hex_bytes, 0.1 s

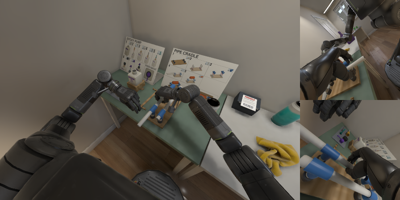R 58 492 432, -8 95 29, -78 -24 58, 14, tips 15 33 123, 23 62 125, 6 63 125, -10 43 56, -22 42 51. L -89 453 335, 43 87 -25, -69 50 52, 32, tips 15 -23 124, 24 -71 125, 6 -71 126, -10 -40 66, -21 -39 59. Base. Head 26 46. Camera 593, -1 75 66, 100 2 0

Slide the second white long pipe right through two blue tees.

7F77FF8057FD8177F7FF6800800800800800800800800800800800800800800800800800800800800800AA1800800800800800800800800800800800800800800800800800800800800
